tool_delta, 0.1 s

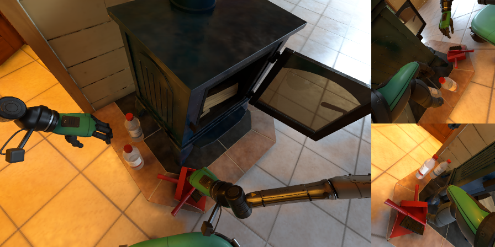R 95 651 101, 4 100 5, -74 0 67, 17, tips 15 24 125, 15 69 125, 7 43 74, -10 40 66, -21 39 60. L -257 521 211, 0 100 0, -97 0 -23, 70, tips 15 -4 124, 21 -89 125, 4 -89 125, -12 -90 122, -26 -88 109. Camera 978, 7 87 49, 100 -8 0

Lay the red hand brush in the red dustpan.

done
